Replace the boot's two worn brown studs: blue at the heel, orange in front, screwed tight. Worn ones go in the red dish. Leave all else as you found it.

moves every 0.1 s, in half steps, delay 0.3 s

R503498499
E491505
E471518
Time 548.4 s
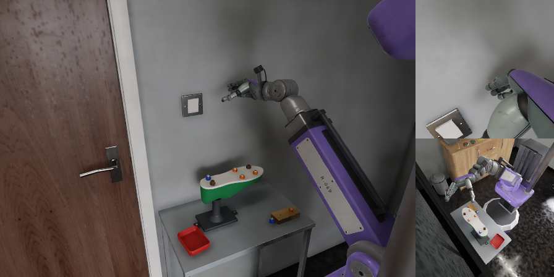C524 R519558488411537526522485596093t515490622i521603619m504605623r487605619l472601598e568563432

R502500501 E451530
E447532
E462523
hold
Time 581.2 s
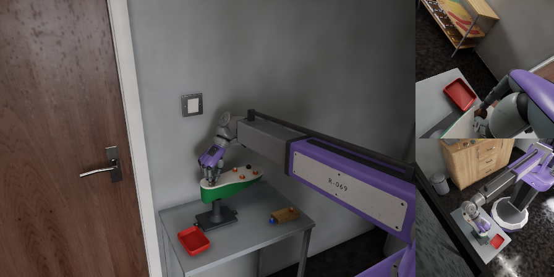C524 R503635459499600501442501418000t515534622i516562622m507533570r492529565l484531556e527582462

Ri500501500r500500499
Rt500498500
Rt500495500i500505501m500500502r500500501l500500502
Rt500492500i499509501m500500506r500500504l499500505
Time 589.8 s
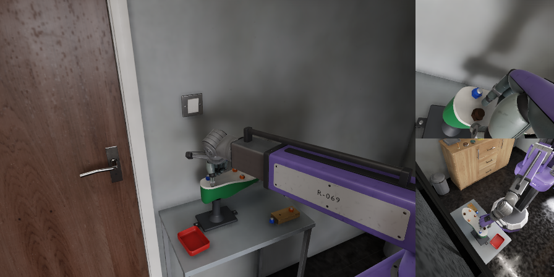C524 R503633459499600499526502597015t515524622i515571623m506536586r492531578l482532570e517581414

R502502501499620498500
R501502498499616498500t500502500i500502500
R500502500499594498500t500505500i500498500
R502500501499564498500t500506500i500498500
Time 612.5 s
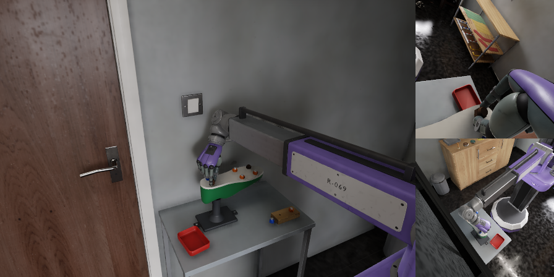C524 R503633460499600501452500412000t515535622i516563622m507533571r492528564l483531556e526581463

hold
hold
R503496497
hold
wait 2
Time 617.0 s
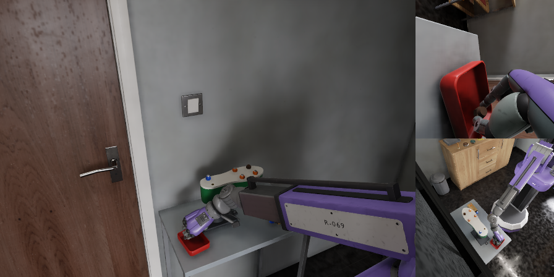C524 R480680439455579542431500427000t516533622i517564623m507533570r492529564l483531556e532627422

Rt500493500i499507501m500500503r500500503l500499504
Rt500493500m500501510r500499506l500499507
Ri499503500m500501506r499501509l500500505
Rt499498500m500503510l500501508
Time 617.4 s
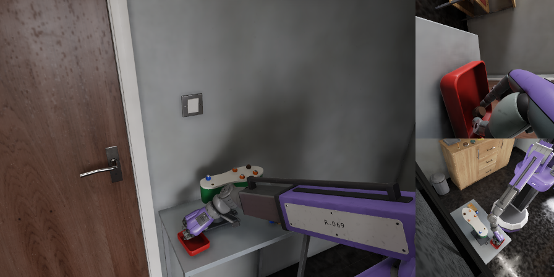C524 R480680439456579543431500427006t516530622i517568623m507533571r492529565l483531557e532627421

Rm500502507r500501504
R504484501t499499500i499500500m499502507r500502504l500502507
R508460500500504500500l500501504
R516452502496514499500m500501502r500501502
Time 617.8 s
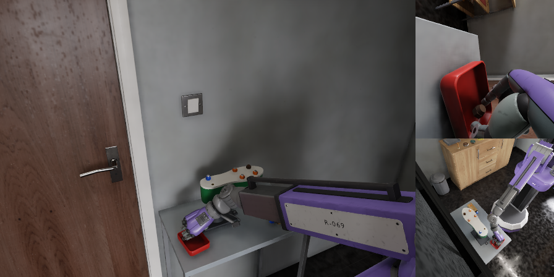C524 R480680439456579543431500427013t515525622i516571623m507535583r491530575l482531566e532627421

R528464503492526498500l500500502
R536484503489534495500
R540492504489538495500
R540496504489540495500
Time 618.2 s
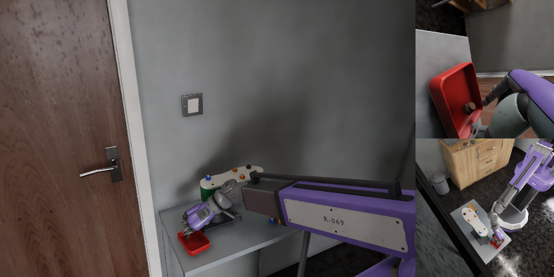C524 R483673440460580544425499434014t515525622i515571623m506536586r492531578l482532570e535621419

R540496504489538495500
R541496503491538496500
R541496503490538497500
R541494503490540497500
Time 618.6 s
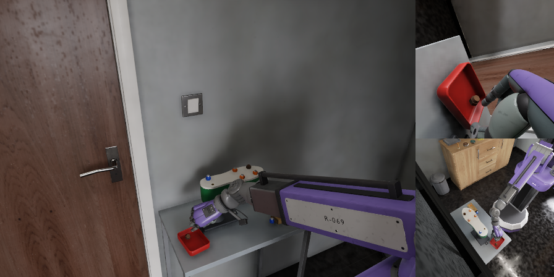C524 R491672441475585546410498456014t515524622i515571623m507536586r492531578l482532570e540618414

R541494503490538499500
R543494503490538499500
R543494503490538499500
R543494503490538499500
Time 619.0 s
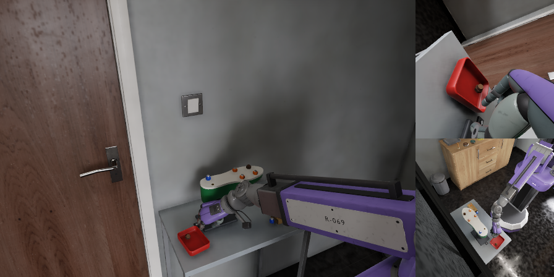C524 R500672441489589544402497482014t515524622i515571623m507536586r492531578l482532570e545616408

R543494503489540501500
R545494504491540502500
R544496505491538502500
R545498508489538501500
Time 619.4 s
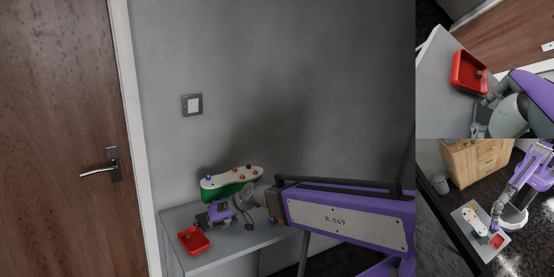C524 R509671442500592539401496509014t515524622i515571623m507536586r492531578l482532570e549614404

R546498512489538501500
R548500515489538501500
R549502517489538503500
R551502518489538503500
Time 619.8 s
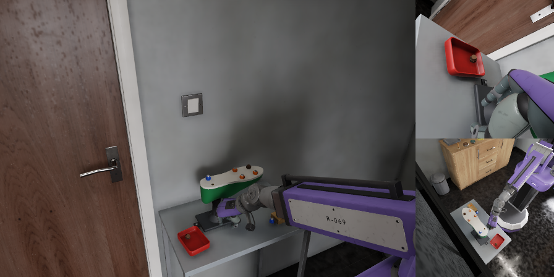C524 R518671443507595531407496536014t515524622i515571623m507536586r492531578l482532570e553613401

R555502521489540503500
R556502523489538503500
R556504523491538504500
R556504523491538504500
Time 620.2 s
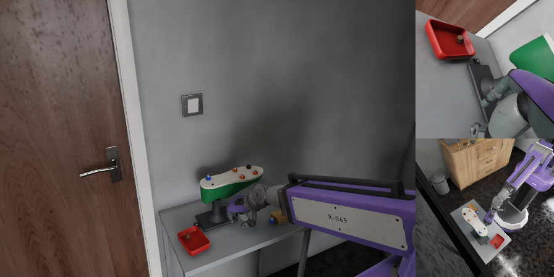C524 R528672446512597520420497559014t515524622i515571623m507536586r492531578l482532570e558612402

R556502523490540506500
R558500524492540506500
R558500522494538507500
R560500522496538509500
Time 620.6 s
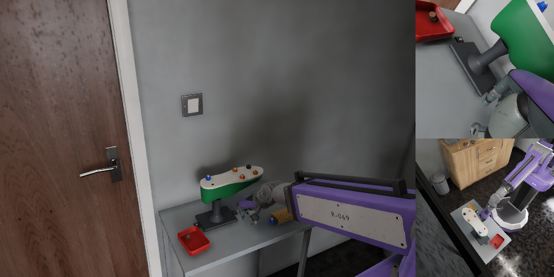C524 R539673450512599510438499579014t515524622i515571623m507536586r492531578l482532570e563612405

R558500522496538509500
R559500520496538509500
R559500520496538509500
R553498518498534508500
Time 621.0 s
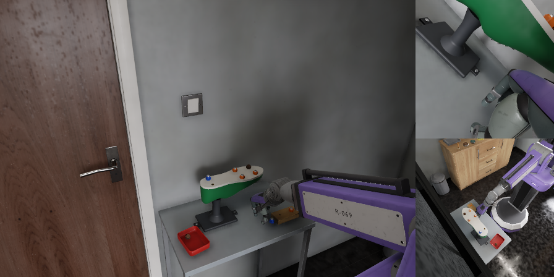C524 R551673454507600504462499592014t515524622i515571623m507536586r492531578l482532570e569612407

R542498515498528506500
R528498510499518504500
hold
R504500499500502500500
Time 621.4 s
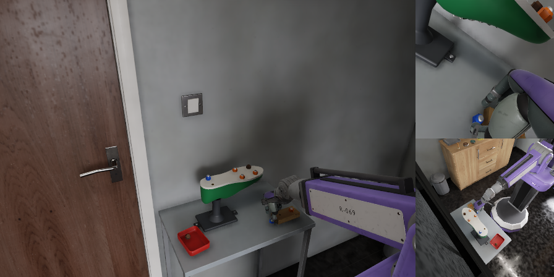C524 R561673457501600500484500599014t515524622i515571623m507536586r492531578l482532570e575612409

hold
hold
R501514502t500502500i500497500
R501530504500502500500
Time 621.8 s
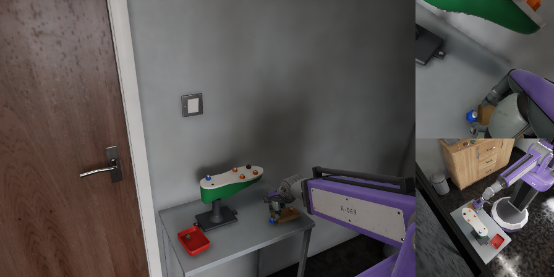C524 R562673458500600500488500599014t515524622i515571623m507536586r492531578l482532570e576612409

R502540507t500502500
R503538505i500497500
R501522502t500504500i501495499
R500508500500498500500t500504500
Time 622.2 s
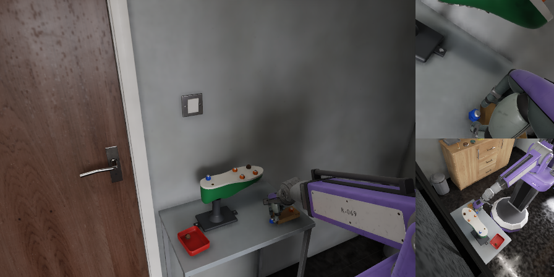C524 R562678459500600500489500599011t515526622i515568623m507536586r492531578l482532570e575617410

R501500498500500500500t500505500
Ri500502500
Ri499503501
R502498501
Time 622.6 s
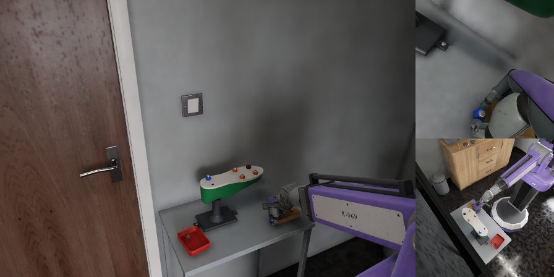C524 R562681459500600500488500599005t515530622i516563622m507536586r492531578l482532570e576619410

hold
Rt500502500i501497500
Ri501495499
R500500500500498500500t500504499r500500499
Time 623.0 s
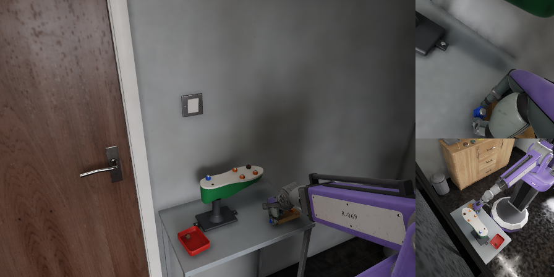C524 R563681459500600500489500599005t515532622i515566623m507536586r492531578l482532570e576619410

R500500500500500500500t501509497i501493499m500499497r500499496l501500498
Rt501513495i501489498m500498496l502499496
Rm500498496r500499496
Ri502487497m500498496r500499496l502499496
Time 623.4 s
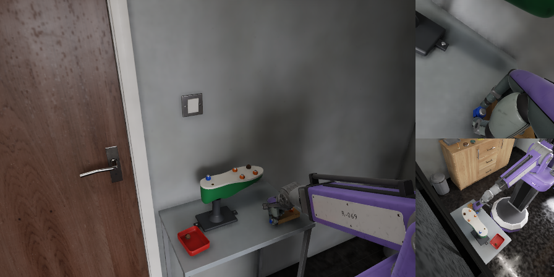C524 R563681459500600500488500599001t515534622i516564622m507536586r492531578l482532570e576619411

Rt501512496i502489497m500498496r500499496l501499496
Rm500499496r500499496l501499496
R502496499m500499496r500499496l501500496
Rm500499496r500499496
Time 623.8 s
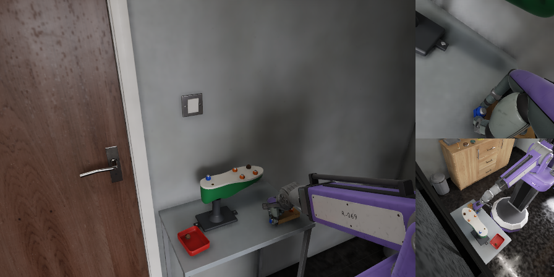C524 R562681459500600500489500599000t515534621i516563622m507533580r492530573l484530564e575619411

R500494500m500499496r500499496l500500498
R500492500m500499496r500499496l500500498
hold
Rm500500497r500500496l500501499
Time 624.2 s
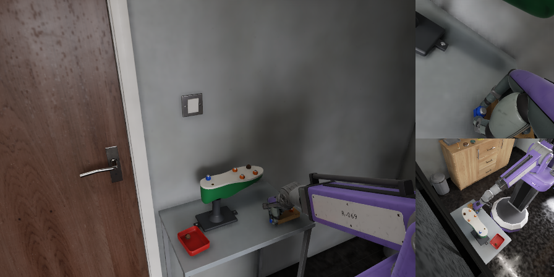C524 R563681459500600500489500599000t515535621i516563622m507532575r492529569l484530560e576619410

hold
hold
R499472498498498499500m500500498r500501498l501501500
R497448497497492497500
R492440492493480494500
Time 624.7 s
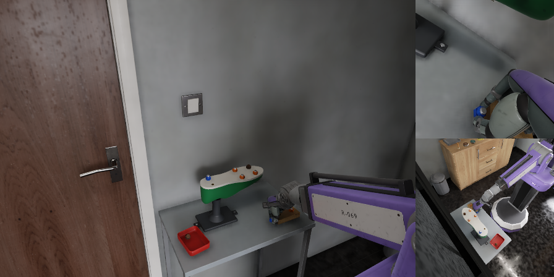C524 R563680459500600500489500599000t515535621i516563622m507532572r492528565l483531557e575618410

R487450488490470491500
R481458487489464493500
R479462486489462493500
R477464486489462493500
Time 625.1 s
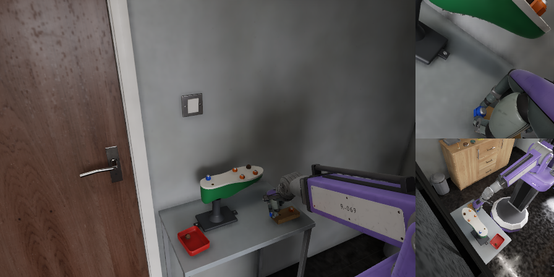C524 R561670457505600496477505597000t515535621i516563622m507532570r492529565l483531557e575609411

R477464486491462496500
R475464485492462498500
R475462485494460498500
R475462485496460499500
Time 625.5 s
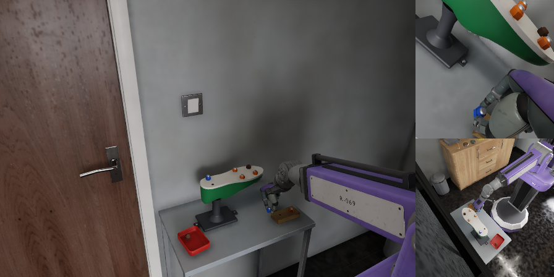C524 R556662455511599491453513587000t515535621i516563622m507532570r492529565l483531557e574601413

R474462487498460501500t502511496r499500498
R476462488499462502500
R474460489499460504500
R474462489499460504500
